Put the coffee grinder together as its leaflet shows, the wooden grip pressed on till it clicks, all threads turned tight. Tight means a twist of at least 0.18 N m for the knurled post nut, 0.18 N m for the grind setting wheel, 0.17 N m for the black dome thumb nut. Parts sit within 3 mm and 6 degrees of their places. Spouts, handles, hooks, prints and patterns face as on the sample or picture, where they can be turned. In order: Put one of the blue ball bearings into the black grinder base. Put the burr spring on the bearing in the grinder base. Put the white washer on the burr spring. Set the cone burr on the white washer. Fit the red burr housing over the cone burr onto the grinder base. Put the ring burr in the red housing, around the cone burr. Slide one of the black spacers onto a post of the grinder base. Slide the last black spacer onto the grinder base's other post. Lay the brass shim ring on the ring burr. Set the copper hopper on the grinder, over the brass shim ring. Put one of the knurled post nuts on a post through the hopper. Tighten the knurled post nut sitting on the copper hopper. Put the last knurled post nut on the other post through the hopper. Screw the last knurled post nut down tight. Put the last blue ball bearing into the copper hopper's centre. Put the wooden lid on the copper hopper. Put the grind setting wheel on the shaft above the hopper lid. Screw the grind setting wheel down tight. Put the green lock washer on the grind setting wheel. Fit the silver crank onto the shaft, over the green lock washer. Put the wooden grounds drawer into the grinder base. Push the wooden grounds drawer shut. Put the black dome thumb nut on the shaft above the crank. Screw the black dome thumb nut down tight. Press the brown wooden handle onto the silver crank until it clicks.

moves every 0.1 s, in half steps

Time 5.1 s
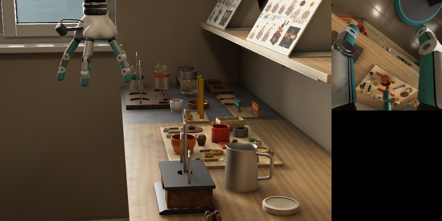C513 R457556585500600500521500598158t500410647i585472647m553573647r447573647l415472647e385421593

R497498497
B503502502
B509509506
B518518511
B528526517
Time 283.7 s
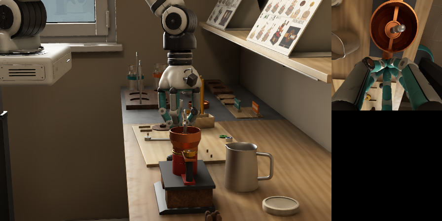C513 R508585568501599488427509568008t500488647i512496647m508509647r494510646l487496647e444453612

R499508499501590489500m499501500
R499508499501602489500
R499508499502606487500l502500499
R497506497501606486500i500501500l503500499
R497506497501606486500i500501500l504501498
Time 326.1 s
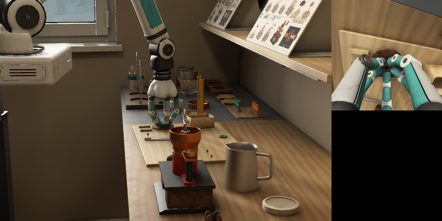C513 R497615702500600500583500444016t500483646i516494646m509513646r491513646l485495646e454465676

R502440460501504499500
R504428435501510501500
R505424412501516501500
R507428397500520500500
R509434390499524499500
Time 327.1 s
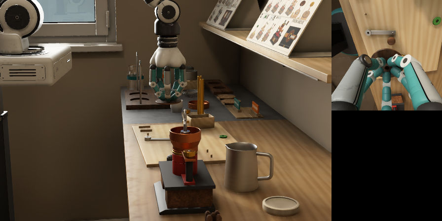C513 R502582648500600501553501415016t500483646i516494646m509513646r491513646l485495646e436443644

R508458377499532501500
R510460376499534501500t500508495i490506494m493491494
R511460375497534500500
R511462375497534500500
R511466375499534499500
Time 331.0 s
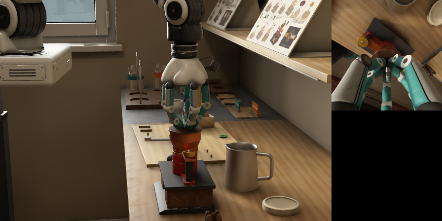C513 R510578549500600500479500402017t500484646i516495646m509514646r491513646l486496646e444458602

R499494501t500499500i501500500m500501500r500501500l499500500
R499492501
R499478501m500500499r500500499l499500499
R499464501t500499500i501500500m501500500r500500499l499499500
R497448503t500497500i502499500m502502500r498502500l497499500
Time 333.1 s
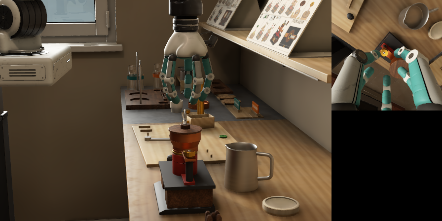C513 R511565567500600500484500401068t500456653i547485653m524534653r476533652l453484654e438449613

Rt500455494i565479477m528539494r472539494l435479476
Rt500474493i538488479
Rr493510496
Ri506498494m503504498l494498494
hold
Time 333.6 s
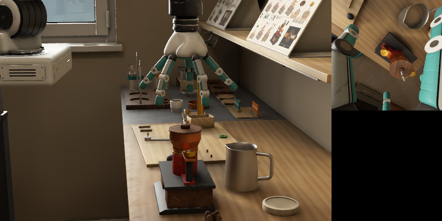C513 R511565567500600500484500401158t500410646i612464630m552572647r448572647l389464630e438449613

R497498503t500508500m499499500r501498500
R498498510t500512500m497496500r504495500
R501498516t500512500m495493500r505493500
R500496518t500509500m494492500r506492500
R500496521t500506500m494492499r506492499
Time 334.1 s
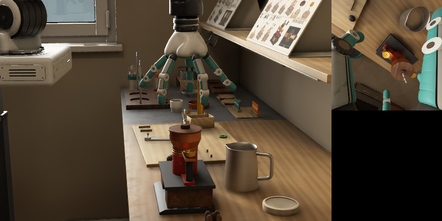C513 R512565570500600500484500401141t500424647i609465633m547565647r453565647l387463629e438448615

R500500527500498500500t500505500m494492499r506492499
R500504533t500504500m494492500r506492500
R501506537500498500500t500505500m494492500r506492500
R501508540500496500500t500506500m494491500r506491500
R500508543t500507500m493491500r507491500
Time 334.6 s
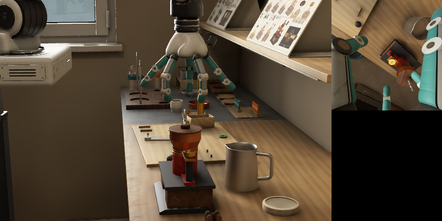C513 R513567579500600500487500401114t500432647i609465633m538552647r463552647l387463629e438447618

R502510544501498499500t500507500m493491500r507491500
R502514547501496499500t500507500m493491500r507491500
R502516547500496500500t500508500m493490500r507490500
R502516550500496500500t500508500m493490498r507490497
R503518548500494500500t500508500m493490494r507490493
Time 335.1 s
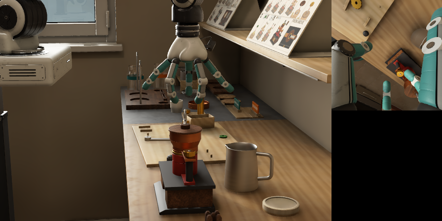C513 R514571592500600500490500401083t500444647i609465633m527538646r473537646l387463629e439446623

R502520547t500509500m494491490r506491490
R502520547501496499500t500510498m494491488r506492489
R502520547501494499500t500511494m498497494r503496494
R500522545500494500500t500511491m497497496r503496496
R502522544500496500500t500510489m498497499
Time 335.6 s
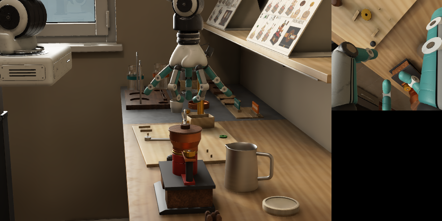C513 R515577605500600500495500400053t500461641i609465633m519527634r481526633l387463629e441447627

R502524544500496500500t500505494m498497499
R500526545500494500500t500503496
R500526545501494499500t500503498
R503526543501496499500t500504498
R502526541500496500500t500500501m499499499r501499500l500500501
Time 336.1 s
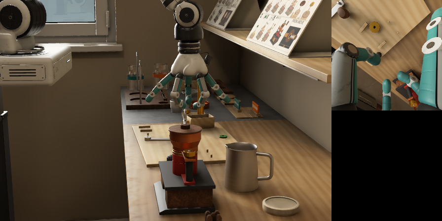C513 R516584617500600500499500400044t500469633i609465633m517524633r483524632l387463629e446449631

R501528540500494500500t500498501m500500499r500500501
R501530537t500501500
R501530537501496499500t500502498i504499497m499499499r501499499
R501530537t500504498i501499499m498497499r502497498l503501503
R500528530500496500500t500504497i497501502m497496498r503496497l506502505
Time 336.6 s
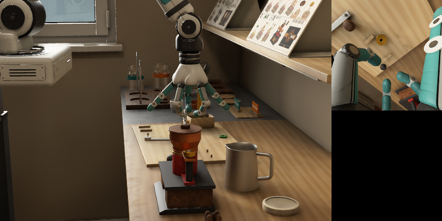C513 R517593628500600500503500400041t500470632i610464632m516523632r484523632l388464630e451452635

R500528524i494502505l506502505
R500526521t500499501i504499496m502502501r498502501l497499497
R500526518501498499500
R499524517r498503502
R499520514500498500500m501502501
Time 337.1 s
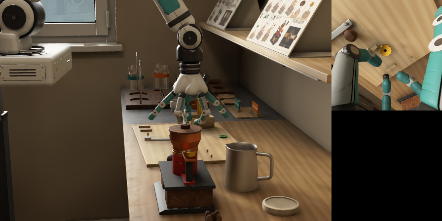C513 R517601634500600500506500400041t500471632i612464630m517523632r483523632l388464630e456456637

R500516508
R500512506
R498512504
R498510504
R499506501
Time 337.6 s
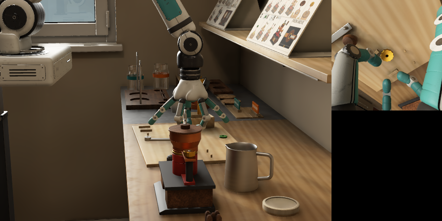C513 R517605637500600500506500400042t500471632i613464629m517524632r483524632l387463629e459459638

hold
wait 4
R497498497
hold
hold
R499510499
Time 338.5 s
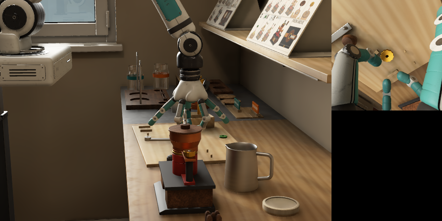C513 R517606636500600500506500400042t500471632i613464629m517524632r483524632l387463629e459459638

R499526499
R499544499503498500500
R500552497
R499550496
R497544497
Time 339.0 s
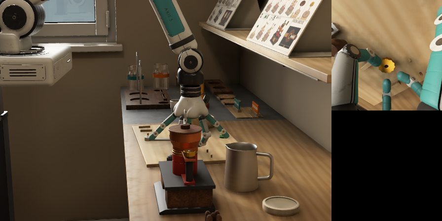C513 R518618636500600501507501400042t500471632i613464629m517524632r483524632l387463629e466467637

R497532500
R497518500
R499506499
hold
Rt500502500m499499500r501499500
Rt500505500m497496500r503496500
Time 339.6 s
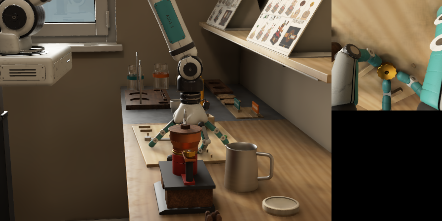C513 R518622636500600501507501400042t500471632i613464629m517524632r483523632l387463629e468470637

Rt500505500m495493500
Rt500505500m497496500r503496500
Rt500499500m501500500r501498500
R497500500t500501498i499500501m499499499r501499499l501500501
Rt500504497i496501504m498497498r502498498l505502505
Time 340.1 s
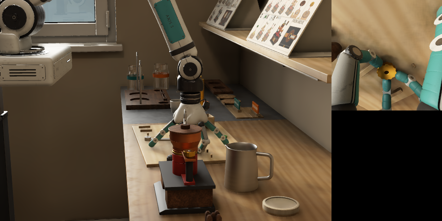C513 R518622636500600501507501400034t500474632i612464629m515521633r486520632l388463629e468470637

Ri494502505l506502505
Ri494502505r501498499l506502505
Rt500503499i494502505l506502505
Ri494502505l506502505
Ri494502505l506502505
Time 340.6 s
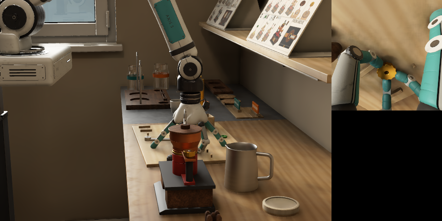C513 R518622636500600501507501400034t500475633i606466635m515520632r486520632l393465635e468470637

Rt500503498i494502505l506502505
R499498499t500504497i494502505m497496498r502497498
R499482496
R496464490499494499500l505502504
R497442476499474499500t500504498l503501502
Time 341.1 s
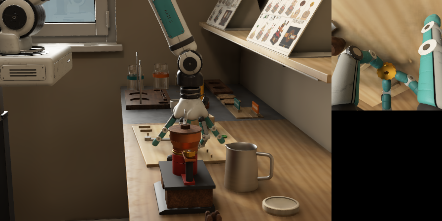C513 R517617635500600501512501401033t500475632i600467640m514520633r486520632l399467639e466467637

R495428461500456500500
R496430453500444500500
R494440452499436501500l502501501
R494448452499434501500
R496454453500434500500l504501502
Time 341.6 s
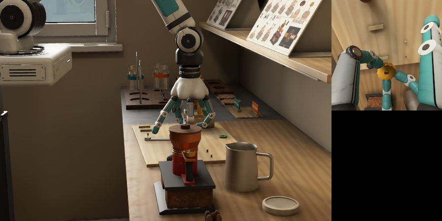C513 R516600622500600501564501423033t500475632i600468640m514520633r486520632l402469641e456457632

R496458453500434500500l504501502
R496462453497434500500l504501502
R495464456497434500500l504501502
R494466457500432500500l504501502
R495468456500434500500
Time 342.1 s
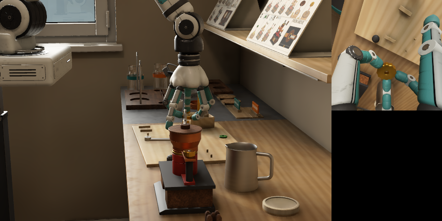C513 R515590610500600500597500476033t500475632i600468640m514520633r486520632l408470644e449452627

R495470456499434501500l503501501
R495472456499434501500
R494472457500434500500
R495472456499434499500
R495474456497434500500
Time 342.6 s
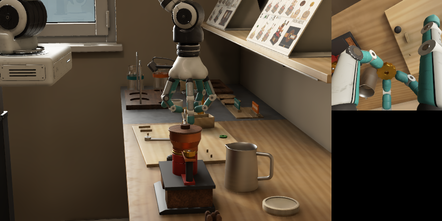C513 R514583598500600500592500538033t500475632i600468640m514520633r486520632l411471645e445450623

R495474456499434501500
R495474456500434500500
R494476454500434500500
R494476454499432501500
R493476453497432500500
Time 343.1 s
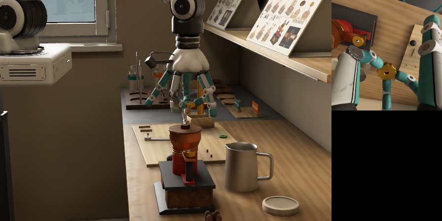C513 R513576585500600499551501586033t500475632i600468640m514520633r486520632l411471645e442449619

R494476452499434499500
R494476449500434500500
R494476446499434501500
R493478444497434500500
R493478442497434500500
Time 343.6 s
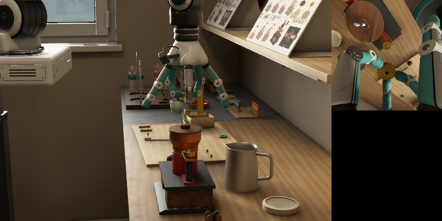C513 R512570570501600499490501600033t500475632i600468640m514520633r486520632l411471645e440449615

R492476437499434501500
R492478432500436500500
R493482429500442500500
R492490432497452500500
R494502449497470500500
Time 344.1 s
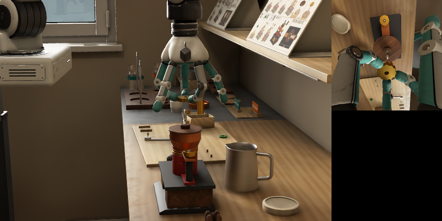C513 R511567552501600499441502581033t500475632i600468640m514520633r486520632l411471645e440452607

R496510469500486500500
R496508487
R497500497
hold
hold
hold
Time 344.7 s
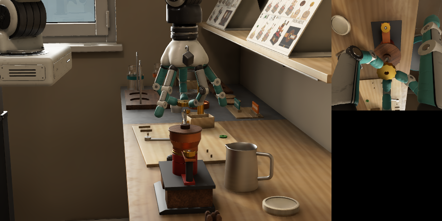C513 R510568549501600499439501579033t500475632i600468640m514520633r486520632l411471645e441454605

hold
R498498504
hold
hold
hold
R499512501
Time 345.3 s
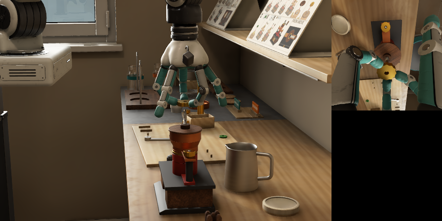C513 R510568549501600499439501579033t500475632i600468640m514520633r486520632l411471645e441454605

R499526499
R499534499t500503499m497496497
R499534501
R497528503
R499518501
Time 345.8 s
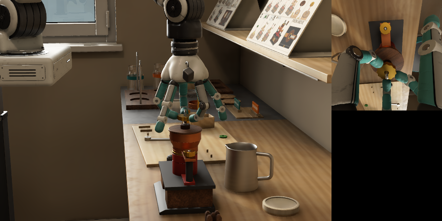C513 R510577549501600499439501579033t500475633i600468640m514520632r486519632l411471645e444457603

R499508501
hold
hold
R499498501500522500500t500507496m497494496r503496497l499500500
R499498501500550500500m496494496r503495497
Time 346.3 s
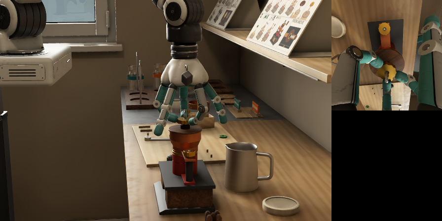C513 R510578549501600499444501583032t500475633i600468640m515519632r486519632l410471645e444458602

R499498501501576499500t500508496m495493496r503494497l501500500
R499498501501594499500l501500500
R497498503501602499500
R497498503500604500500
R497498503500604500500
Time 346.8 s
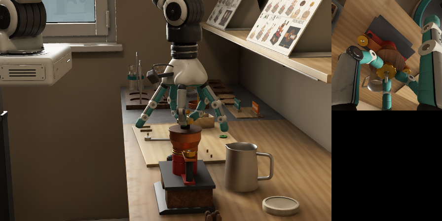C513 R510578549501600499527501596032t500475633i600468640m514519632r486519632l411471645e444458602

R499498501501604499500
R497498503501604499500
R497498503501604499500
R497498503501604499500
R497498503501604499500
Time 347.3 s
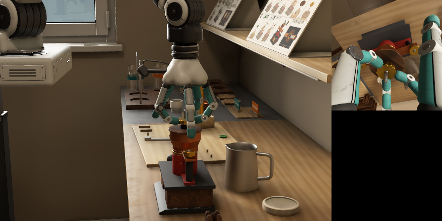C513 R510578549500600499595500530032t500475633i600468640m514519632r486519632l411471645e444458602

R497498503501604499500
R497498503501604499500
R497498503501604499500
R497498503501604499500
R497498503501606499500
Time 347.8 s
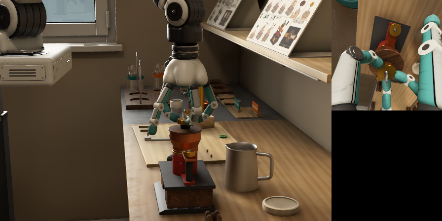C513 R511578549500600500577500436032t500476633i600468640m514519632r486519632l411471645e444458602

R497498503500606500500
R497498503501604501500
R498498504501604499500
R498498504501604499500
R497498503500604500500
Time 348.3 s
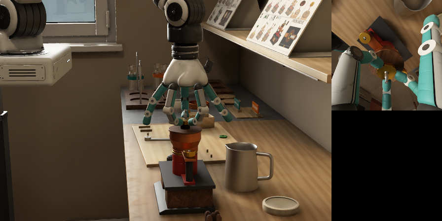C513 R510578549500600500488500401032t500476633i600468640m514519633r486519632l411471645e445458602

R497500503500604500500
R498500504500604500500
R498498504501604499500
R498498504500604500500
R498500504500604500500
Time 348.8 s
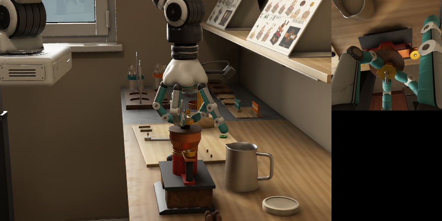C513 R510579549500600501410500456032t500476633i600468640m514519633r486520632l411471645e445458602

R498500504500604500500
R497498503500604500500
R499498501500590500500
R499500501499568499500
R499500501499542499500
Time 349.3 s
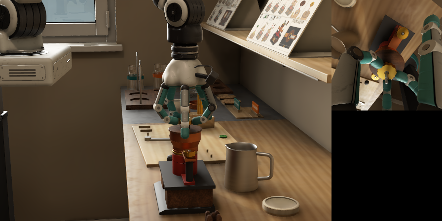C513 R510579549500600500408500540032t500476633i600468640m514519632r487519632l411471645e444458602

R500498503500516500500
hold
hold
R499498501500500500500
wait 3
Rt500506496m496495496r501495497
Rt500502499m499498499r501498499
Rt500499500m501500500r500501500
hold
Rt500499500m500501500r499500500
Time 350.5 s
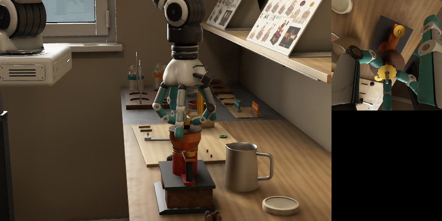C513 R510579549500600500412500547035t500474633i600468640m516521633r486521632l411471645e445458602

Rt500499500m500501500r499500500
Rt500497500m501502500r498502500
Rt500496500m502503500r497504500
Rr498503500
Ri505498496r499501500l490497495
Ri509497493r499500500l487496492
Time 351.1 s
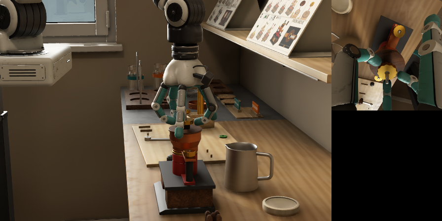C513 R510579549500600500412500547043t500470633i601467639m518524633r483524632l406469642e445458602

R497496503500496500500l487496492
R497496503500490500500i504499496l488496492
R499498501500474500500i504499496l491497494
R499498501500452500500i506498495l492497494
R499498501500426500500
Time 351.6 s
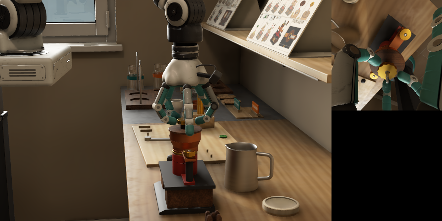C513 R510578549500600500402500520043t500470633i611464631m518524633r483524632l389464631e445458602

R497498500500406500500
R497498500500398500500l498499498
R499498501499396499500
R499498501499396499500l498500498
R499498501500396500500
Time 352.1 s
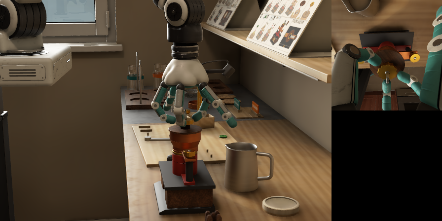C513 R510578549500600500429500430043t500470633i613463629m518524633r483524632l388464630e444458602

R497498500500396500500l499500499
R497498500500398500500l497499497
R499498501500398500500
R499498501500396500500l497499497
R499498501500396500500
